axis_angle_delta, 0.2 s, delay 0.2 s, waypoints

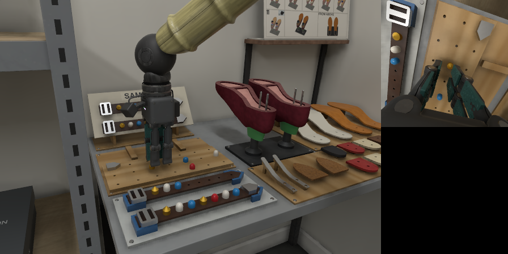R 845 16 38, -1 0 -100, 100 -4 -1, 23. Camera 291 218 325, 83 -43 -35, -45 -89 2

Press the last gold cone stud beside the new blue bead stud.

position: 0.9 0.1 -1.4; rotation: 0.01 -0.77 0.64 0.6
